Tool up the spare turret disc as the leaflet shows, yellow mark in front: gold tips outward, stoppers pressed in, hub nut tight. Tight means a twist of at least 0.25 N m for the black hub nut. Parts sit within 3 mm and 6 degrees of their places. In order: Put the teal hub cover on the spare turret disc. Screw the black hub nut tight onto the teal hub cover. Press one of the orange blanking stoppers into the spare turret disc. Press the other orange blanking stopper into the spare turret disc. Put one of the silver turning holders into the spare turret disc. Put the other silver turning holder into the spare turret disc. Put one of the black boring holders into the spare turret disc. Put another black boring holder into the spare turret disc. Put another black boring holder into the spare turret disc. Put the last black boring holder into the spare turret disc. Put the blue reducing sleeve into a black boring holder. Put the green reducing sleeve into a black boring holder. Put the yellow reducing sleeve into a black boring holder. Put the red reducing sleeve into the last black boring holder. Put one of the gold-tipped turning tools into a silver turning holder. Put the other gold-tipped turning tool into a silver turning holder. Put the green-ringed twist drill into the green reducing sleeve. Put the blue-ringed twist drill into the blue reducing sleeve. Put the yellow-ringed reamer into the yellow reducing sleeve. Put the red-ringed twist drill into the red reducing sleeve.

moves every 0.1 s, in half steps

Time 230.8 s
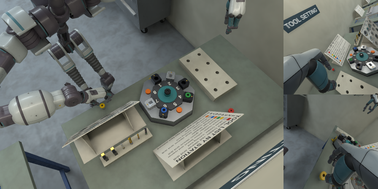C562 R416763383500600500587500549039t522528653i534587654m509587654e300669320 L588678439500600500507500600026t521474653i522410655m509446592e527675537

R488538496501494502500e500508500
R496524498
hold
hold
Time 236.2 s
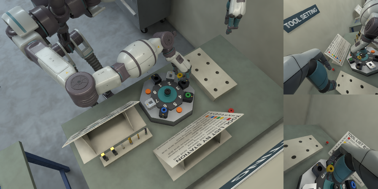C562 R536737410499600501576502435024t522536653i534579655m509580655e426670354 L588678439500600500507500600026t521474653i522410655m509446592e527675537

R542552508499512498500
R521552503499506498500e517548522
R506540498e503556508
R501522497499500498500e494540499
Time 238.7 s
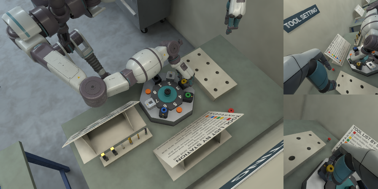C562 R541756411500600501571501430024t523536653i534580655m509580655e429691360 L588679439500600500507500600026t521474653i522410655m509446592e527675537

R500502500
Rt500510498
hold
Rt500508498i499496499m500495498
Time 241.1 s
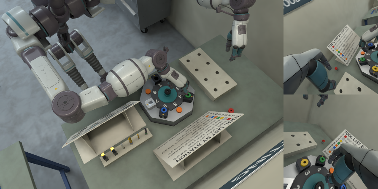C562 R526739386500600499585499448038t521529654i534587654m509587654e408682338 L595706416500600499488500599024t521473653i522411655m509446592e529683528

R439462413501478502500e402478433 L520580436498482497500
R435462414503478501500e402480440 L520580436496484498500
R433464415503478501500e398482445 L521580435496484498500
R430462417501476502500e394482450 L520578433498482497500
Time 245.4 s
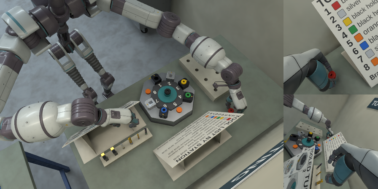C562 R461714330500600500600500509038t521529654i534587654m509587654e323672315 L609775369503600496449505586014t521468653i523421655m509446590e520708477

Li502511497m500500496
Lt501489498m500500496
L500496500m500500496
L500482500
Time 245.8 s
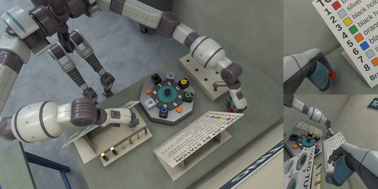C562 R461714330500600500600500509038t521529654i534587654m509587654e323672315 L609774369503600496448505586014t521468653i524421655m509446585e520708477

L498462501m500500496
L494432502500502500500
L487410506500504500500m500500497e521464534
L471400515500508500500m500499498e523466556
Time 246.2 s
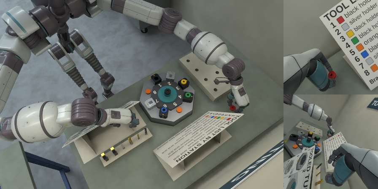C562 R461714330500600500600500509038t521529654i534587654m509587654e323672315 L608762369503600496449505586014t521468653i524421655m509446581e523703482

L449408525501514502500e522474572
L429430534501520502500m500498498e518488584
L414448541501526502500e513494590
L403472546499528503500e505504590
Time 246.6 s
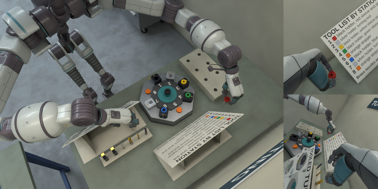C562 R461714330500600500600500509038t521529654i534587654m509587654e323673315 L594747376504600496461505592015t521468653i524421655m509444578e527700500

L399484546501528504500e500506587
L400492548501530504500e499506580
L399496546501530504500e495504575
L399492546501528504500e493500572
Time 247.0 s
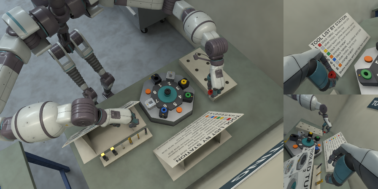C562 R461714330500600500600500509038t521529654i534587654m509587654e323673315 L573744386502600496481505598015t521468653i524421655m509444578e527701518

L397492548501528504500e492496568
L400494548501530504500
L399492546502530503500
L399494546501530502500
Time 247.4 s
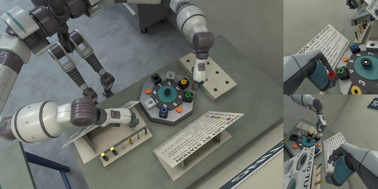C562 R461714330500600500600500509038t521529654i534587654m509587654e323673315 L552742396501600496502504600015t521468653i524421655m509444578e525700532

L399494546499530503500
L399494546501528504500e489490551
L399492546501528504500e490486546
L399492546501530504500e490488543
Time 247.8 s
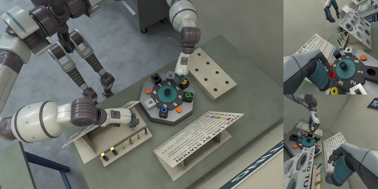C562 R461714330500600500600500509038t521529654i534587654m509587654e323673315 L530741406500600495522505597015t521468653i524421655m509444578e522698544

L399494546501530502500
L400494545501528502500
L404494543499526503500
L424508537501522504500
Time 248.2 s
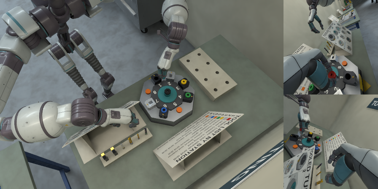C562 R461714330500600500600500509038t521529654i534587654m509587654e323673315 L509740416499600495541505591015t521468653i524421655m509444578e520696553

L443522526501518504500
L467534515
L486534504501504502500
L496520501
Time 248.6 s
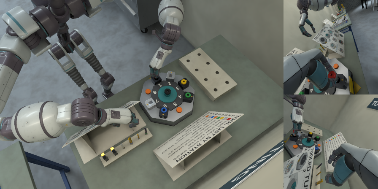C562 R461714330500600500600500509038t521529654i534587654m509587654e323673315 L501746420498600496549505587015t521468653i524421655m509444578e518698555

hold
hold
hold
L500500500t502488497i501510497
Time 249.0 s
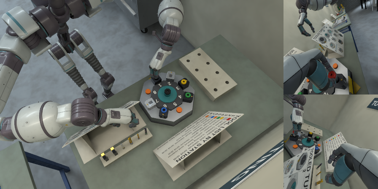C562 R461714330500600500600500509038t521529654i534587654m509587654e323673315 L501746420497600496549505587015t521468653i524421655m509444578e518698555

L500500500
hold
hold
hold
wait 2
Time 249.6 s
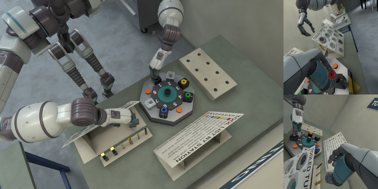C562 R461714330500600500600500509038t521529654i534587654m509587654e323673315 L501747420497600496549505587015t522467653i523420655m509444578e518698555

L502502499
L502504499
L502504499
L502504499e501494502
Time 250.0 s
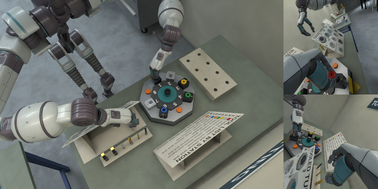C562 R461714330500600500600500509038t521529654i534587654m509587654e323673315 L501747419497600496549505587015t522467653i523420655m509444578e518699555

L502506499
L500508500
L500512500
L500512500
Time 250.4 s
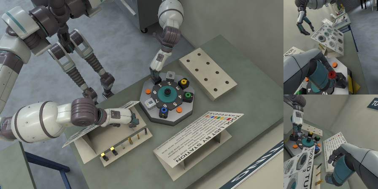C562 R461714330500600500600500509038t521529654i534587654m509587654e323673315 L501750419497600496549505587015t522467653i523420655m509444578e518699555

L500514500
L500516500
L501516502
L501514502
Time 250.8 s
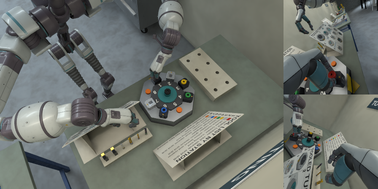C562 R461714330500600500600500509038t521529654i534587654m509587654e323673315 L501753420497600496549505587015t522467653i523420655m509444578e518700555

L500514500498500501500
L500512500
L500508500t500489498
hold
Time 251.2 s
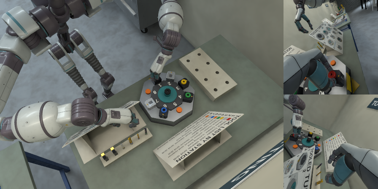C562 R461714330500600500600500509038t521529654i534587654m509587654e323673315 L501755419497600495549506587015t522467653i523420655m509444578e518701555

hold
Lt500492498i501508498
Lt500497499i500503499
Lt500501500i500499500
hold
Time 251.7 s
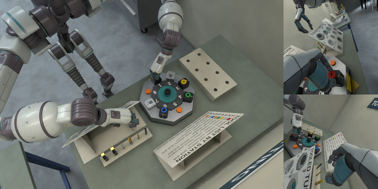C562 R461714330500600500600500509038t521529654i534587654m509587654e323673315 L501755419497600495549506587016t522468653i523419655m509444578e518701555

Lt500501500
Lt500501500i500499500
Lt500504500i499497500
Lt500506500i499494500m500501504
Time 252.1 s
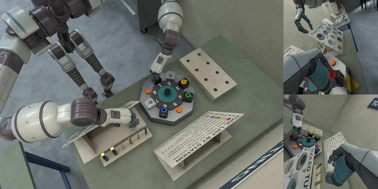C562 R461714330500600500600500509038t521529654i534587654m509587654e323673315 L501755419497600495549506587020t522470653i523417655m509444578e518701555

Lt500507500m500502509
Lt500503500i500496500m500502509
Lt500499500i500498500m500500509
Rt500495501i499507502m499494497
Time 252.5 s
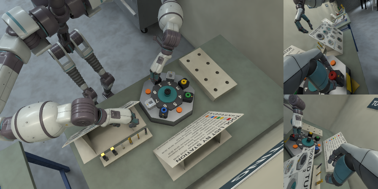C562 R461714330500600500600500509039t521529654i534588654m509587654e323673315 L501755419497600495549506587025t522474653i522411655m509446590e518701555

Rt500481502i496521503m498479482 Lm499500504
Rt500467501i494533501m498470460
Rt500465497i491530497m500477450
Rt501476496i493520495m501492464
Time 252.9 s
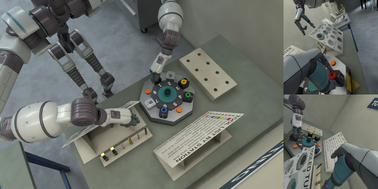C562 R461714330500600500600500509076t521493654i526623655m507555606e323673315 L501755419497600495549506587024t522473653i522411655m508446592e518701555

Rt500489497i494508497m501497484
Rm501499493
Rm500499495
hold
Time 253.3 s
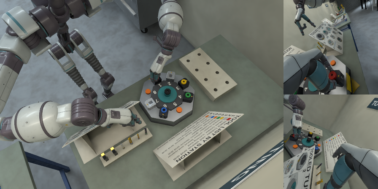C562 R461714330500600500600500509085t521486652i522629653m508554594e323673315 L501755419497600495549506587024t522473653i522411655m508446592e518701555

R500496500t500506502i500498501 L500496500
R500482500t500510502i500494502 L500482500
R500462500t500512501i500491501e507478500 L506468501
R500434500t500511500i500490501e507468500 L523462506500498500500
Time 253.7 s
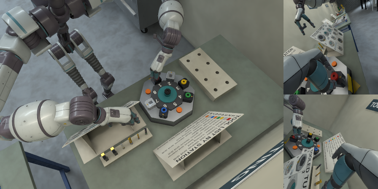C562 R461708330500600500600500509069t521498654i522620655m508554593e323671315 L502751419497600495549506587024t522473653i522411655m508446592e518700556

R499410503t500509500i500490500e510460501 L544464511502496499500
R499398503t500509500i500491500 L569468516502494499500
R501396502t500510500i500490500 L587470519502492499500
R500398500t500510500i500490500 L598472521503492501500
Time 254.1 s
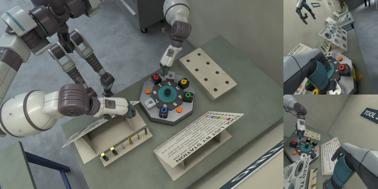C562 R461687330501600500600499509051t521510654i522608655m508554593e326663315 L518744423498600496545505589024t522473653i522411655m508446592e518696558

R498404497501498502500t500509500i500489500e518460502 L601472521503492501500
R496426493502496503500t500509500i500489500e516466502 L601470521502492499500e504482502
R492454491505494504500t500509500i500489500e513484501 L599470522502490499500
R487490485509492503500t500508500i500490500e504504499 L599470522503490498500
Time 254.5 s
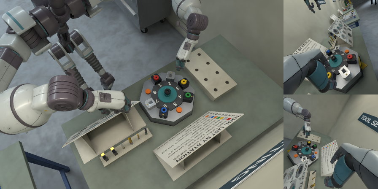C562 R460673329499600503599501513033t521521654i522594655m508554593e329657315 L539738428497600497539504592024t522473653i522411655m508446592e518693558

R484526477513488505500t500509500i501489500e492518498 L599472522503492498500
R480562470514486507500t500510500i501489500 L600472520502492496500
R479588468516486506500t500510500i501494500 L600474520503490498500
R478600471516484506500t500504500i500495500 L601472521503490498500
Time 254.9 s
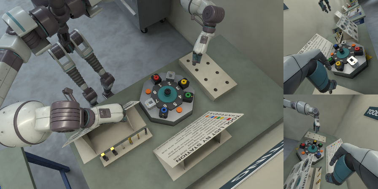C562 R455687324494599513597503523016t521532654i523583655m508554593e327664315 L561732433498600498533502594024t522473653i522411655m508446592e520692554

R478602471516484506500t500504500e492548498 L601470521502492499500
R478602471518484505500t500503499i500495499m500500499e493544500 L599470522501492497500
R477602470518486505500t500508498i501493498m500500497e496546501 L594474521502490496500
R477604470518486505500t500501500i500501500m501500500e503546501 L578482515503492498500
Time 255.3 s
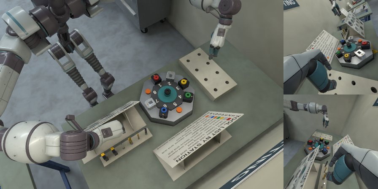C562 R450709318488596524594503535007t522538653i524577654m508554591e325674315 L581726438499600499527501596024t522473653i522411655m508446592e523690548

R477606470518486505500m500500501 L557498513503494498500
R478604471517486503500 L535512505
R478604471517486503500t500499500i500501500 L517522503
R478604474517486503500e519546504
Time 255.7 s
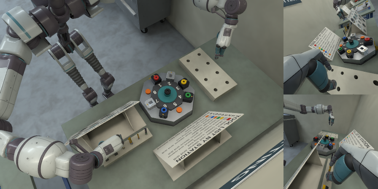C562 R445731312483592535590500544012t521535653i523581655m508554593e327685315 L588728439499600500525500597024t522473653i522411655m508446592e524691543

R480602475517486503500e525542505 L500506500
R483598478514488503500e526542507
R489588483510492501500e523540506
R494564492
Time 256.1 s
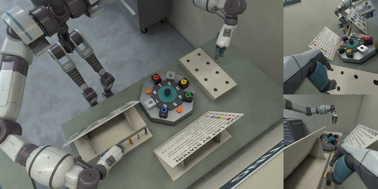C562 R441751309479588543586495551012t521535653i523580655m508554593e332694316 L588729439500600500525500597024t522473653i522411655m508446592e524691544

R498542497501498502500
R500518500
hold
L500500500
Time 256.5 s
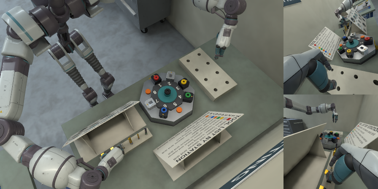C562 R441755309479588543586496551012t521535653i523580655m508554593e333697317 L588728439500600500525500597024t522473653i522411655m508446592e524691544

hold
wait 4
R498514501499500498500
R497532499
R497546499
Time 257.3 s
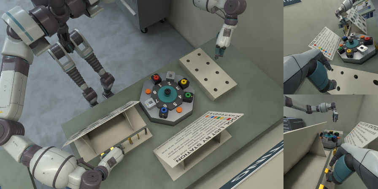C562 R441758309479588542586496551012t521535653i523581655m508554593e333698317 L588728439500600500525500597024t522473653i522411655m508446592e524691544

R500548500
R502542499
R502528499e506504501
R501514502
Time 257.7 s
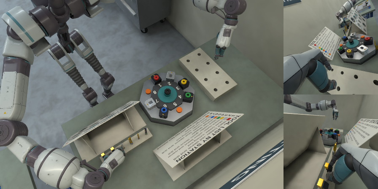C562 R441766308479588543586496551012t521535653i523581655m508554593e334702318 L588729439500600500525500597024t522473653i522411655m508446592e524691544

hold
hold
hold
Rt500502500i500499500
Rt500505500i500496500
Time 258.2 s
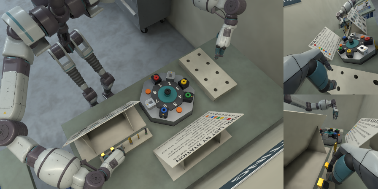C562 R441767309479588543586496551011t521536653i523580655m508554593e334701318 L588728439500600500525500597024t522473653i522411655m508446592e524691544

Rt500505500
Rt500505500i500496500
Rt500505500i501496500
R500500500500498500500t500505500i501496500
